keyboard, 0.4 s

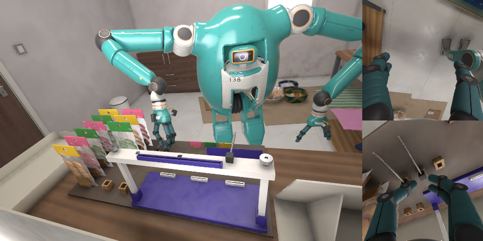R -152 458 594, -6 94 -33, 77 -16 -62, 22, tips 0 -20 145, 12 19 147, -12 19 146. L 590 709 785, 0 100 0, -100 0 2, 126, tips 0 75 145, 12 -74 147, -12 -74 147. Base. Camera 1298, -9 52 85, 98 18 0

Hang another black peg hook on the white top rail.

R> a1 f19 s7 k1
